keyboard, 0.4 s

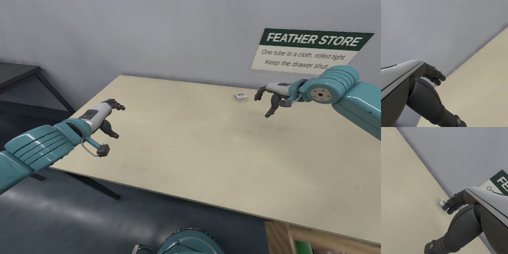R 298 337 410, -4 98 18, -17 -18 97, 75, tips 15 2 124, 21 92 126, 4 92 125. L -262 334 318, 3 88 48, -5 48 -87, 90, tips 15 6 124, 21 -99 125, 4 -99 125. Base. Head 0 49. Camera 1269, 0 75 66, 100 0 0

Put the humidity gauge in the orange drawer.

B 75 0 2.5
